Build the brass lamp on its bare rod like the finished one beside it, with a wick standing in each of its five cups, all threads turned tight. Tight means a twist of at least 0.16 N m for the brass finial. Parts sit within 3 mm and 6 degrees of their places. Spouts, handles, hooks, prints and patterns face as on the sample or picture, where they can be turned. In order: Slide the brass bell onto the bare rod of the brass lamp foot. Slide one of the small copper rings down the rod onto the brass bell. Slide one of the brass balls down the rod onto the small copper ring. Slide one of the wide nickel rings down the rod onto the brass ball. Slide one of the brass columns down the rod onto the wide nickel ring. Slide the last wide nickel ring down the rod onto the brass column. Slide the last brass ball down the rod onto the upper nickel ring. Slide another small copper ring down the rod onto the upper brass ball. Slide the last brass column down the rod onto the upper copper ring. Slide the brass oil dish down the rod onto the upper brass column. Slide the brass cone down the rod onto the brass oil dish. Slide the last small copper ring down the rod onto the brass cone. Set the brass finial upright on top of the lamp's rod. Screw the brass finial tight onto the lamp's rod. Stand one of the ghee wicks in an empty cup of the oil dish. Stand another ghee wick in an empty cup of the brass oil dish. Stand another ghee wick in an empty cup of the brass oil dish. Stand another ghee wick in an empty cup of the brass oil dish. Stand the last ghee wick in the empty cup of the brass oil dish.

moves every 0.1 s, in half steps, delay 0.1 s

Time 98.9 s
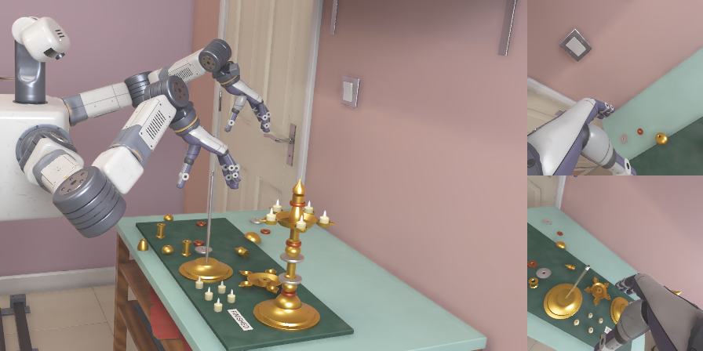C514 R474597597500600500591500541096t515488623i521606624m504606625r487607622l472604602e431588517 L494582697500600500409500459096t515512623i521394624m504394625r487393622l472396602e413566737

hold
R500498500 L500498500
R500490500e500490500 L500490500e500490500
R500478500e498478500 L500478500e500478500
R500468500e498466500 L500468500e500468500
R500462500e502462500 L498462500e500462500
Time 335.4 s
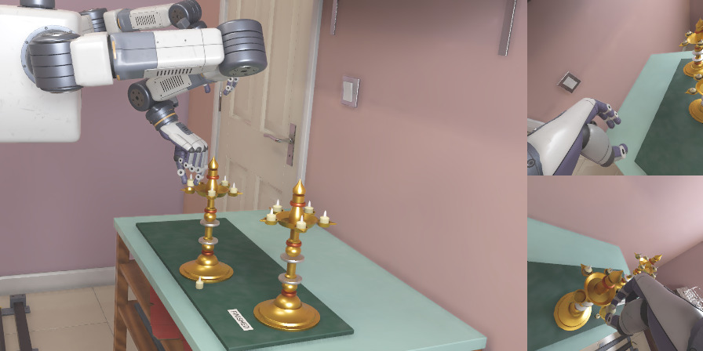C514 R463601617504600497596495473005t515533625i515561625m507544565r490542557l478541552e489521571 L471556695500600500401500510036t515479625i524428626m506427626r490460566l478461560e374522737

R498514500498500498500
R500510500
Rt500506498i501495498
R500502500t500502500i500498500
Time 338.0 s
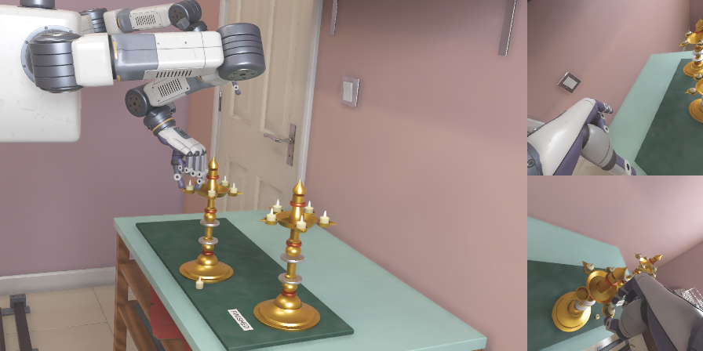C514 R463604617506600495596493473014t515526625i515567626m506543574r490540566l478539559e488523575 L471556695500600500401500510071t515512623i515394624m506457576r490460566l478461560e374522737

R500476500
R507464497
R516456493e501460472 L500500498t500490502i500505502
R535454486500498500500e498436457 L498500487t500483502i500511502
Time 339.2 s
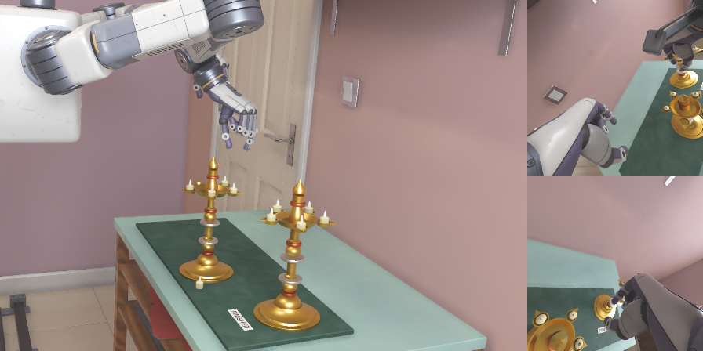C514 R494572607502600499599498484014t515526625i515567626m506543574r490540566l478539559e484501533 L468557662500600500401500510023t515479625i515427625m506457574r490460566l478461560e392515731

R574434485502492502500 L491502393t500498500i500505500
R567440490502492502500 L492508395t500497500i500504500
R558446492502494500500 L492516395t500497499i500504499e582478437
R540462495 L492526399t501488497i501512497m500500498r500500498l500500498e579482433
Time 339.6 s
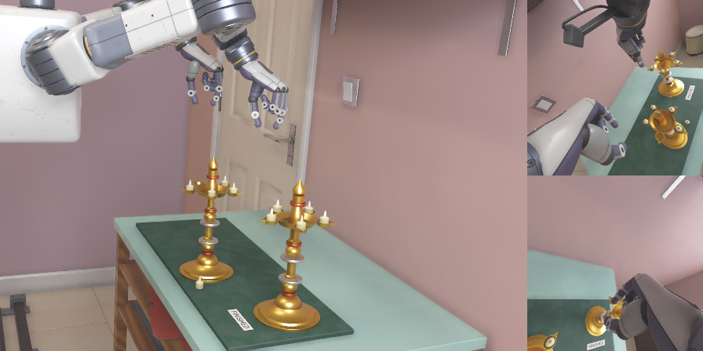C514 R509559605500600500599500489014t515526625i515567626m506543574r490540566l478539559e481500524 L466558639500600500401500510015t515475624i515433625m506457574r490460566l478461560e410511720

R523474496 L489540403t500496499i500504499m500499500r500500499l501500500e578494429
R510488500500500500500 L491554413502504500500t501491498i501508498m500500498r500500498l501500498
L493564424506510499500t500505502i499494502m500500502r500500501l500500501
L493570436513516498500m500500501l500500501
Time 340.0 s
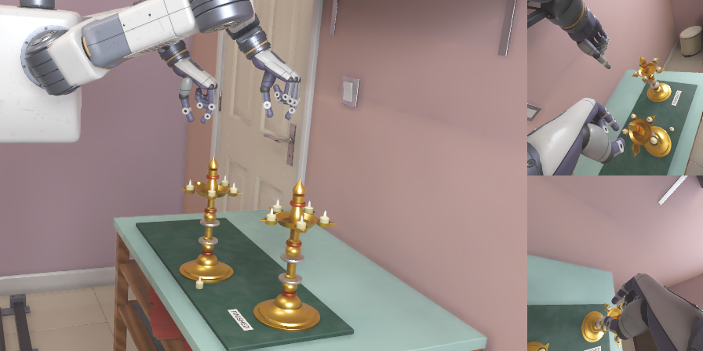C514 R512556604500600500599500490014t515526625i515567626m506543574r490540566l478539559e480499523 L465567622500600502401500512004t516467623i516440623m506457573r490460565l479461558e422511709

L495576446517524495500
L496586455519528493500e543528441
L495594460519528493500e539532442
L494600464519528493500e536542444
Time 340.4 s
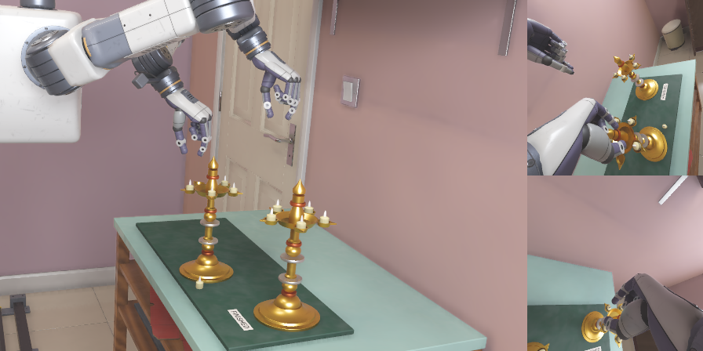C514 R512556604500600500599500490014t515526625i515567626m506543574r490540566l478539559e480499524 L464585611505599514404500529013t515473625i515434625m506457574r490460566l479461560e434516695

L494602466520528491500e533548441
L495602469520528489500e528570448
Re500502500 L493604468518530489500e519604463
L493600468516530489500e505624474
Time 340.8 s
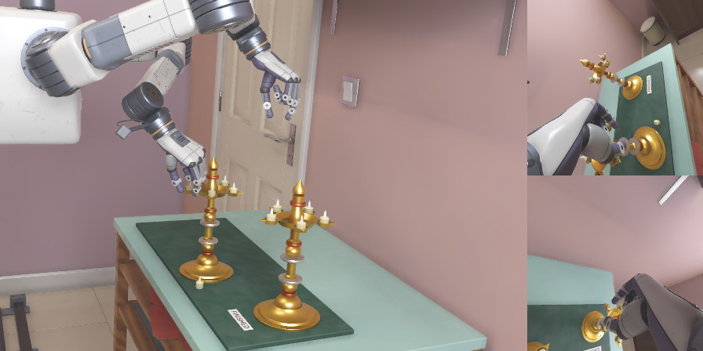C514 R512556604500600500599500490014t515526625i515567626m506543574r490540566l478539559e480499524 L463609604517594528414500552013t515473625i515434625m506457574r490460566l479461560e442534681

L493602468517528487500e492634478
L493604470517526487500e480634478
L493602470515526486500e469626482
L499594473510518490500e460614487
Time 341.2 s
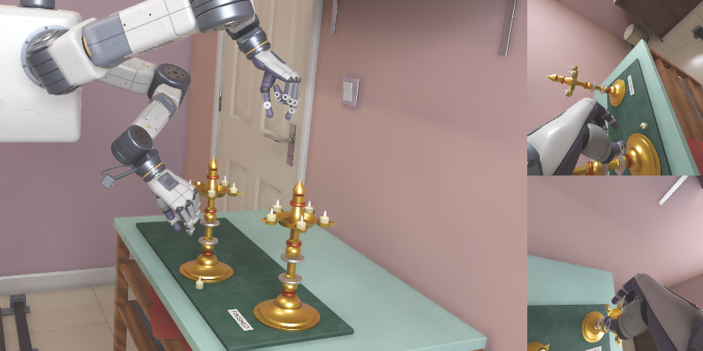C514 R512556604500600500599500490014t515526625i515567626m506543574r490540566l478539559e480499524 L463629598530589534425500566013t515473625i515434625m506457574r490460566l479461560e440555677

L505580483505510495500e457596492
L511558494e461572501
L512538500e468552507
L510520502e477532506
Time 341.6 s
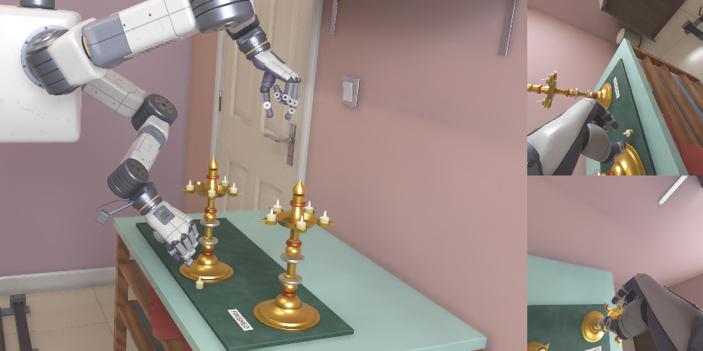C514 R512556604500600500599500490014t515526625i515567626m506543574r490540566l478539559e480499523 L464644595535587536430499571013t515473625i515434625m506457574r490460566l479461560e430578675

L506508501e485520505
Le491510505
L502500500
hold
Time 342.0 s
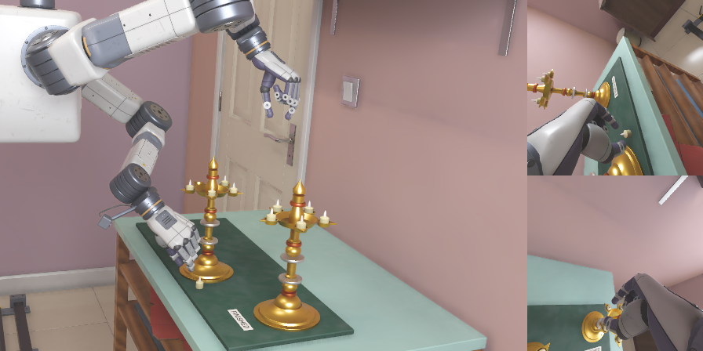C514 R512556604500600500599500490014t515526625i515567626m506543574r490540566l478539559e480499523 L465646595535587535430500571013t515473625i515434625m506457574r490460566l479461560e428581676

hold
L509504504
L523510508
L539516511
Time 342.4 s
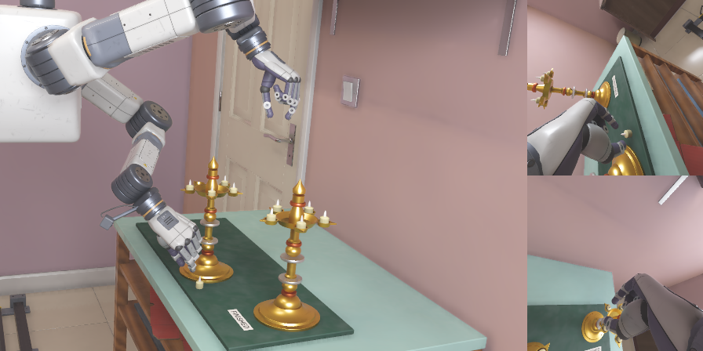C514 R512556604500600500599500490014t515526625i515567626m506543574r490540566l478539559e480499523 L467646595535587535430500571013t515473625i515434625m506457574r490460566l479461560e428581676

L546522514
L535528510
L517534505
L506534501
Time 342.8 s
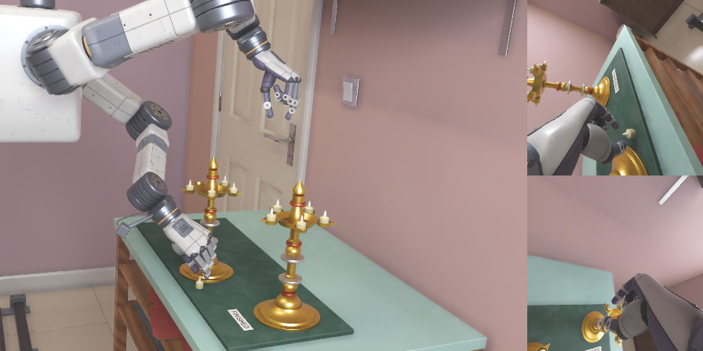C514 R512556604500600500599500490014t515526625i515567626m506543574r490540566l478539559e480499523 L475652598535587535429500571013t515473625i515434625m506457574r490460566l479461560e428581676

L500530500500502498500t500493500i501505500e478530498
L498520500e480526500
R500500500 L500510502500500500500t500493500i501505500
Lt500494500i500505500
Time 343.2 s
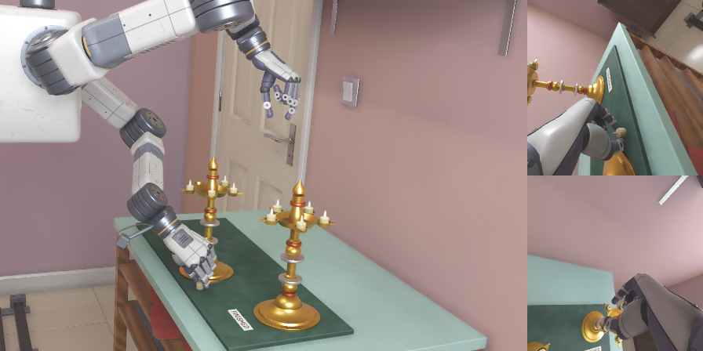C514 R512556604500600500599500490014t515526625i515567626m506543574r490540566l478539559e480499523 L475657598536586535430500571006t515468625i516438626m506457574r490460566l479461560e424586675

L500502500t500497499i500503499
Lt500496498i500505498m500500498r500500498l500500498
Lm500500497r500500497
Lt501493499i501506499m500500497l501500497
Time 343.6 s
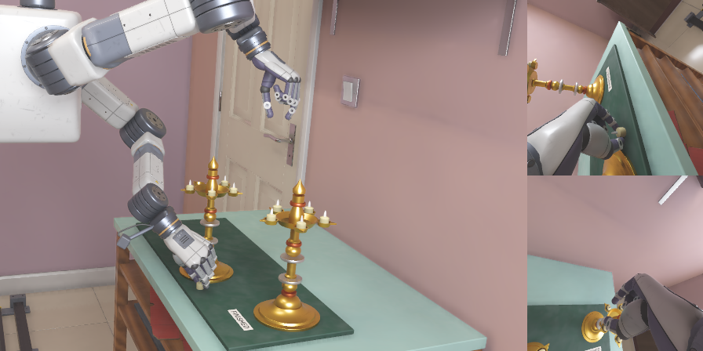C514 R512556604500600500599500490014t515526625i515567626m506543574r490540566l478539559e480499523 L475657598536587535430500571002t515466624i516440625m506456573r490460564l478461558e424586675

Lt500494499m500500497r500500497
Li500502500m500500497r500499498l500499498
Lt499499501i499501501m500500504r500500503l500500503
L500498500t500499501i500501501
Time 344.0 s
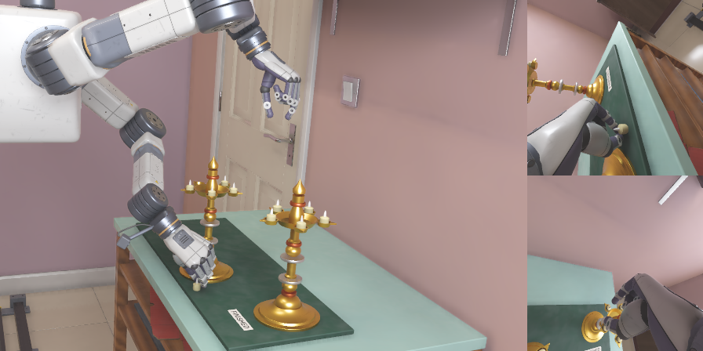C514 R512556604500600500599500490014t515526625i515567626m506543574r490540566l478539559e480499523 L475657598536587535430500571000t515460624i516445625m506457570r490459562l479460556e424586675

L500486500t500498501i500502501m500500504
L500472500t500497500i501504500
L498456502t500497499i500503499
L496440501500502500500t500492497i501508497m500500498r500500498l500500498
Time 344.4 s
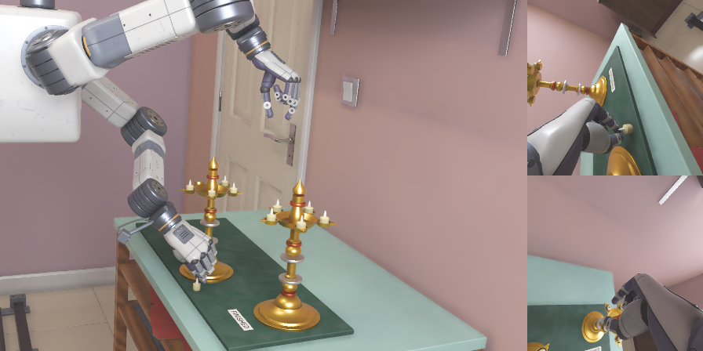C514 R512556604500600500599500490014t515526625i515567626m506543574r490540566l478539559e480499523 L475652598536587535430500571000t515459625i517446626m506457574r490460566l479461560e425584677

L494440499500504500500t501491497i501508497m500500497r500500497
L496466499t501492498m500500497r500500497l501500497e511480508
Lm500500497r500500497l501499497
Lm500500497r500500497
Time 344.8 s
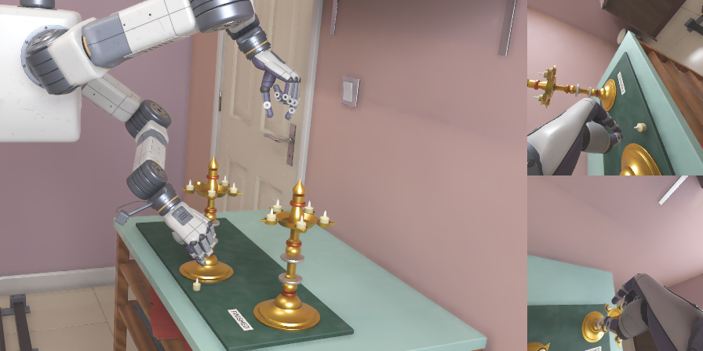C514 R512556604500600500599500490014t515526625i515567626m506543574r490540566l478539559e480499523 L474644598536587534431500573000t515458624i516447625m506456571r490460563l479461557e427581679

L500500500t501496499i501504499m500500497l500500498
L498502498t500499499i500502499m500500499r500500499
L499508496t500508500i499494500m500500502r500500502l500500502
L497514493t500515500i499487500m500500505r500499504l500501503
L497518491500498500500t500515500i499486500m500500502r500500504
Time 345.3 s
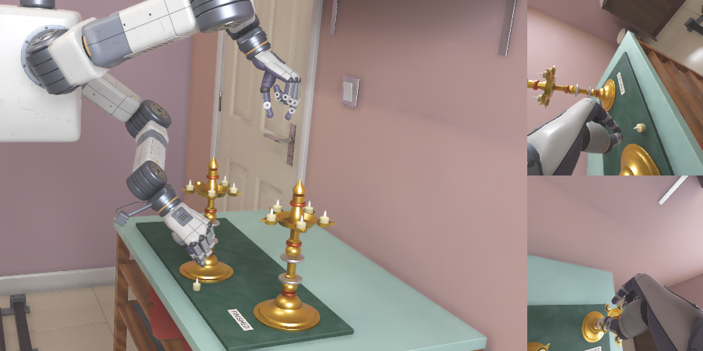C514 R512556604500600500599500490014t515526625i515567626m506543574r490540566l478539559e480499523 L474644598536587535431500573000t515459624i516446625m506456569r490460561l479460555e427581678

L497520491i499490500m500500502r500500503l500501502
L497518493m500500502l500500502
L497520493
L497522495
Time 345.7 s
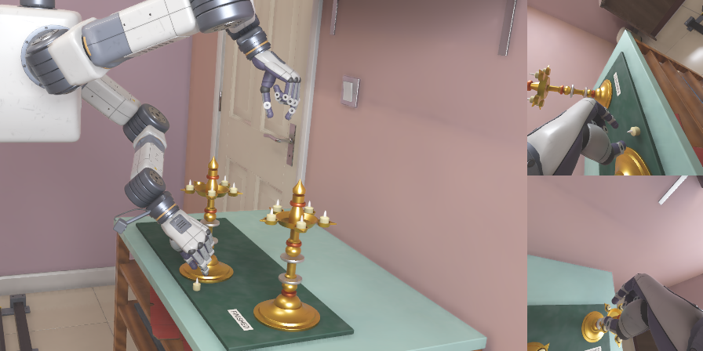C514 R512556604500600500599500490014t515526625i515567626m506543574r490540566l478539559e480499523 L473649596536587535430500572014t515474624i515432625m506457573r490460565l479461559e426584675

L497524495
L500526498
L500526500
L500524500
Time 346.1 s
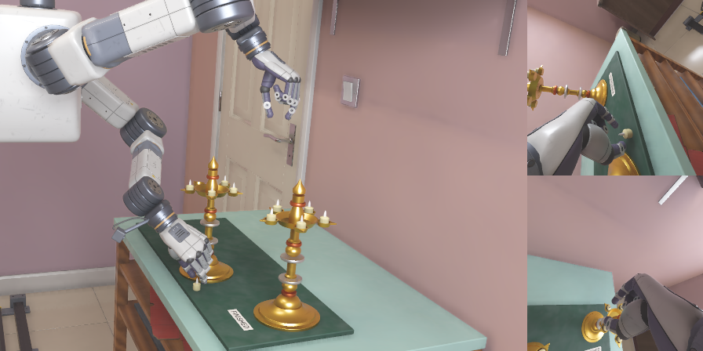C514 R512556604500600500599500490014t515526625i515567626m506543574r490540566l478539559e480499523 L473653595536586535430500572015t515474624i515432625m506456574r490460566l478461559e424586674

L500518500e484518497
L500510500e482520499
Le488514500
hold
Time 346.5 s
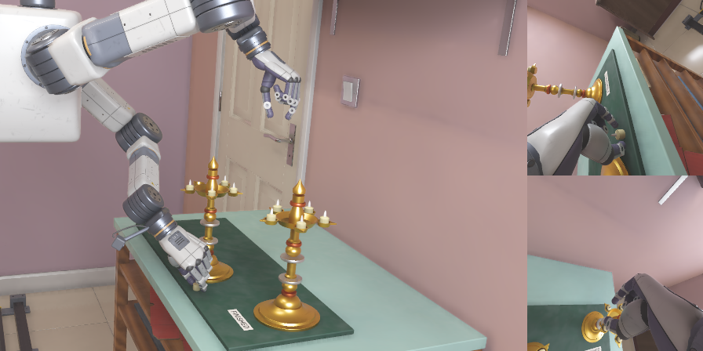C514 R512556604500600500599500490014t515526625i515567626m506543574r490540566l478539559e480499523 L473657595536587535430500572015t515474624i515432625m506456574r490460566l478461559e422589673

hold
Lt500497500i500502500
Lt500495500i500504500
Lt500495500i500504500
Lt500495500i500505500
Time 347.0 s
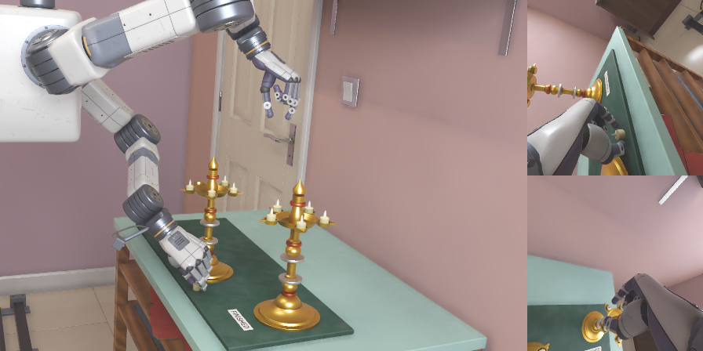C514 R512556604500600500599500490014t515526625i515567626m506543574r490540566l478539559e480499523 L473657595536587535430500572011t515471624i515434625m506456574r490460566l478461559e421590674

Lt500496500i500505500
Lt500496500i500505500
Lt500501500i500502500
Lt501496498i501505498m500500499
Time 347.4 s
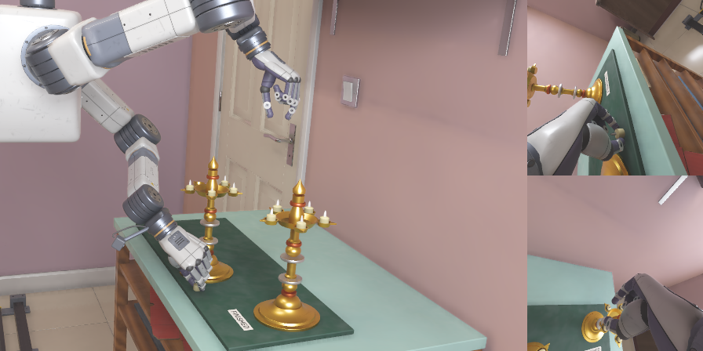C514 R512556604500600500599500490014t515526625i515567626m506543574r490540566l478539559e480499523 L473657595536587535431500572006t515468625i515438626m506456574r490460566l478461559e421590674

Lt501494498i501507498m500500497r500500497l501500498
Lt501492498
Lm500500497l501499497
Li501506498m500500497r500500497l501500497
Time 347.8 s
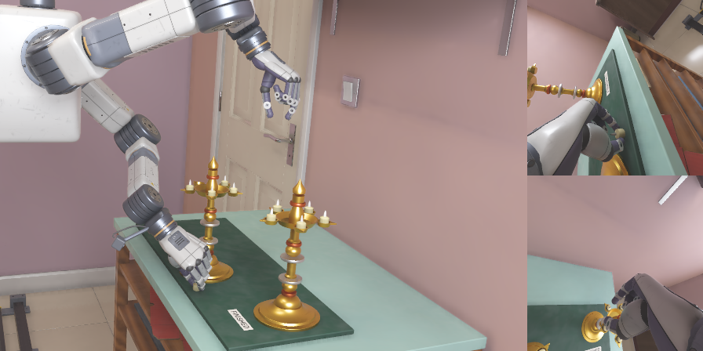C514 R512556604500600500599500490014t515526625i515567626m506543574r490540566l478539559e480499523 L473657595536587535430500572005t515467624i515439626m507456572r491460563l479461557e421590674

Li501507498m500500497
Lm500500497r500500497l500500498
Lt500492498m500500497l500499498
Lm500500497r499499498
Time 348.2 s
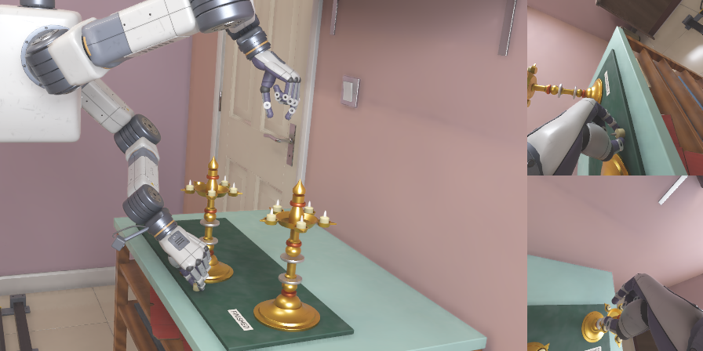C514 R512556604500600500599500490014t515526625i515567626m506543574r490540566l478539559e480499523 L473657595536587535430500572005t515467624i515439625m507456568r491460560l479461555e421590674

hold
Lt501493498m500499498r499499499l500499499
L500492500
L500480500
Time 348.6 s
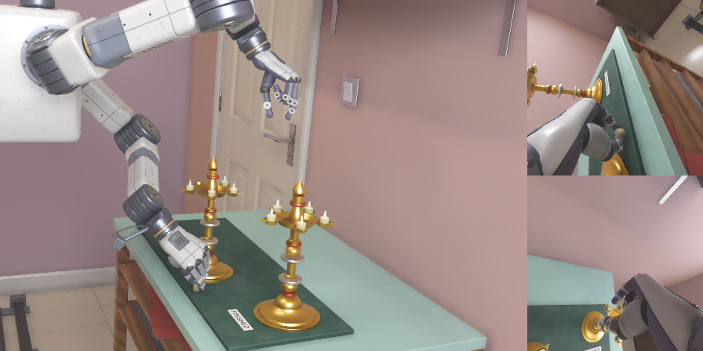C514 R512556604500600500599500490014t515526625i515567626m506543574r490540566l478539559e480499523 L473657595536587535431500572005t515467624i515439626m507455565r490459559l479459553e421590674

L500464500r500499499
L498452502
L494434501500502500500e517472517
L490418500500508500500e524462523
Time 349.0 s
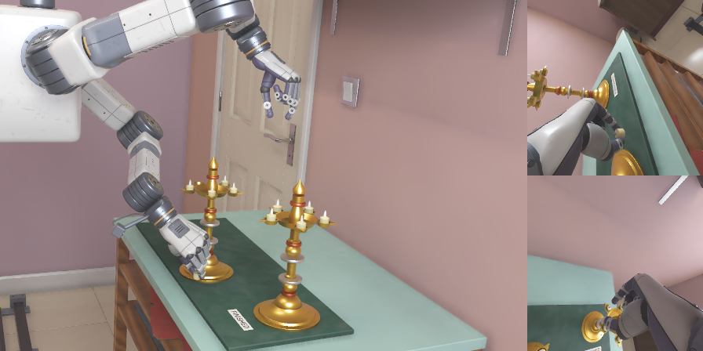C514 R512556604500600500599500490014t515526625i515567626m506543574r490540566l478539559e480499523 L472649595536587535431500572005t515467624i515439626m507455565r490458558l479459553e422588675

L488404500500512500500e525454529
L486400501500514500500e525450529
L486396501500516500500
L484398501502518502500
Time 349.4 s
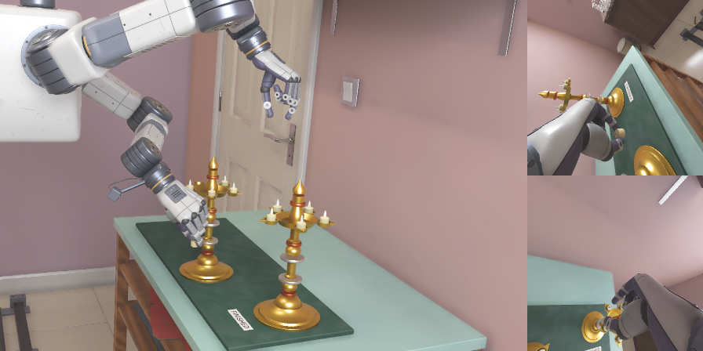C514 R512556604500600500599500490014t515526625i515567626m506543574r490540566l478539559e480499523 L470628595540587531438501578005t515467624i515439626m507455565r490458558l479459553e427578681

L485396503502518500500
L485398503500516500500e522438522
L486400510500518500500
L488402520500520500500
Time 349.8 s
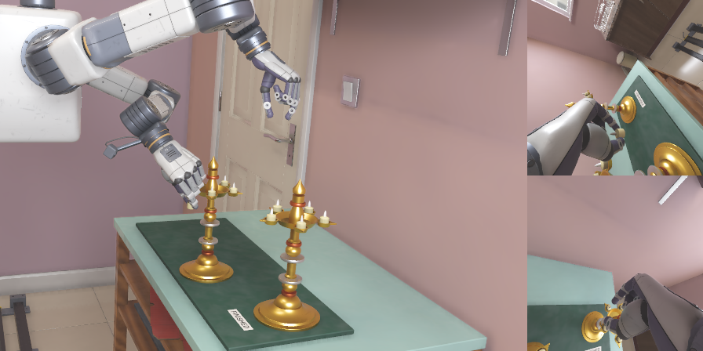C514 R512556604500600500599500490014t515526625i515567626m506543574r490540566l478539559e480499523 L466603596544586525450500587005t515467624i515439626m507455565r490458558l479459553e433563688

L492420535500518502500
L496440548500512502500
L501468565500506500500
L506492580
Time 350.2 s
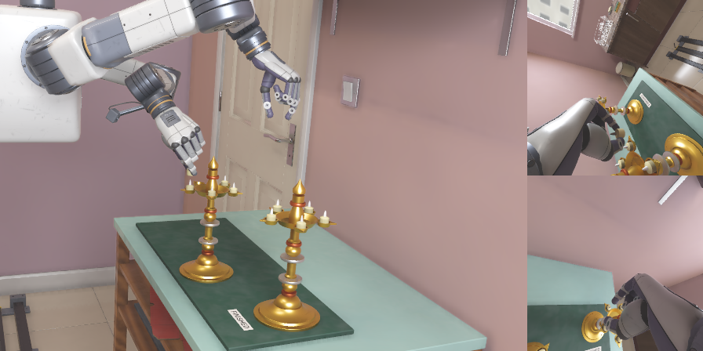C514 R512556604500600500599500490014t515526625i515567626m506543574r490540566l478539559e480499523 L465590604546587520459500591005t515467624i515439626m507455565r490458558l479459553e431554697

L511514589
L512530594e429494577
L510538581
L507536564
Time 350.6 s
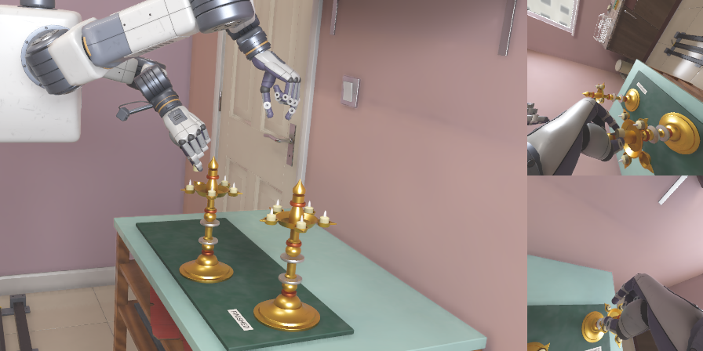C514 R512556604500600500599500490014t515526625i515567626m506543574r490540566l478539559e480499523 L467594623546587520459500591005t515467624i515439626m507455565r490458558l479459553e418552714

L504530543
L501524529
L499518516
L499510508
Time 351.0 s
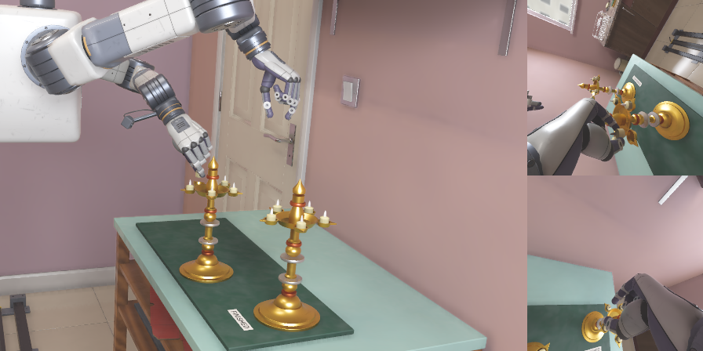C514 R512556604500600500599500490014t515526625i515567626m506543574r490540566l478539559e480499523 L467600631546587520459500591005t515467624i515439626m507455565r490458558l479459553e409554721

hold
hold
L502506502
L502512502498500498500
